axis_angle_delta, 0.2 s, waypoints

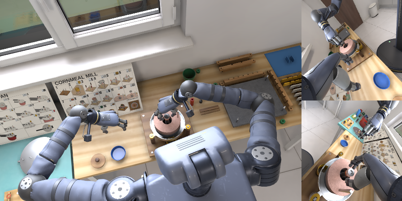R 440 4 187, 1 -1 -100, 3 100 -1, 37, tips 15 20 124, 24 73 125, 6 73 125, -10 40 66, -21 40 59. L 421 260 212, 0 0 -100, 0 100 0, 70, tips 15 -4 125, 23 -90 126, 7 -89 126, -10 -40 66, -21 -39 60. Base. Camera -73 90 1307, 48 -2 -88, -21 -97 -9

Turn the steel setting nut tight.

right position: 0.1 0.1 0.0; rotation: 0.02 0.02 1.00 25.1; gripper: 3.8; thumb: 0.0 0.0 0.0; index: 0.0 0.0 0.0; middle: 0.0 0.0 0.0; ring: 0.0 0.0 0.0; little: 0.0 0.0 0.0
left position: 0.0 0.0 0.0; thumb: 0.0 0.0 0.0; index: 0.0 0.0 0.0; middle: 0.0 0.0 0.0; ring: 0.0 0.0 0.0; little: 0.0 0.0 0.0
base: 0.0 0.0 0.0
